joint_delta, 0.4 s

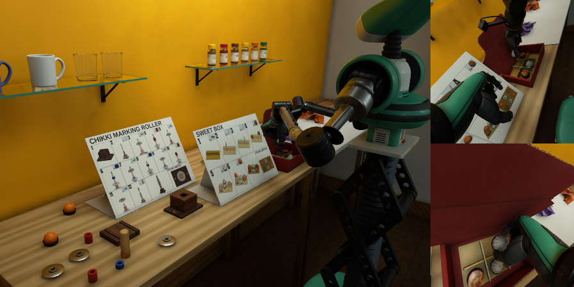R joints 28 23 -46 104 8 -98 90, 469 -102 103, -1 21 -98, 72 -68 -15, 22, tips 15 21 124, 15 71 125, 6 45 63, -10 43 56, -22 42 51. L joints 7 57 -24 131 58 -60 10, 360 134 173, -5 -14 -99, -77 64 -6, 38, tips 14 -10 124, 15 -83 125, 7 -43 74, -10 -40 66, -22 -39 60. Torso joints 402. Base. Camera -340 1447 660, 59 -74 -32, -78 -63 3

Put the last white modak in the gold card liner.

R498496495484496517498485t501515497i502486497m500499501r500500500l500500500 L499503502499505500497501t500500500i500500500m500500500r500500500l500500500 B500500500
